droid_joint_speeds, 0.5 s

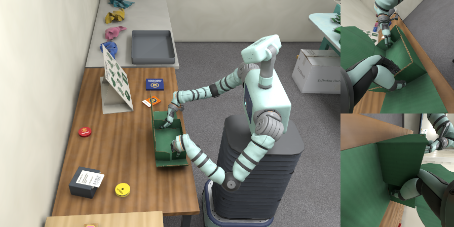R joints 32 31 -25 99 73 -62 -59, 550 -104 24, 66 7 -75, -8 100 2, 0, tips 12 34 104, 17 45 105, 3 46 104. L joints 33 29 -14 107 92 -106 4, 471 135 52, 0 0 -100, -37 93 0, 22, tips 12 -22 104, 18 -56 106, 4 -56 105. Torso joints 227. Base. Camera 562 1271 1292, -3 -76 -65, -100 1 4

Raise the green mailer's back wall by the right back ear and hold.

[0.00, 0.00, 0.00, 0.00, 0.00, 0.00, 0.00, 1.00, 0.000, 0.000, 0.000, 0.000, 0.000, 0.000, 0.000, 0.000, 0.000, 0.17, 0.28, 0.20, 0.10, 0.57, -0.15, 0.12, 0.29, 0.000, 0.033, 0.000, 0.000, -0.035, 0.000, 0.000, -0.036, 0.000, 0.000, 0.000, 0.000, 0.000]
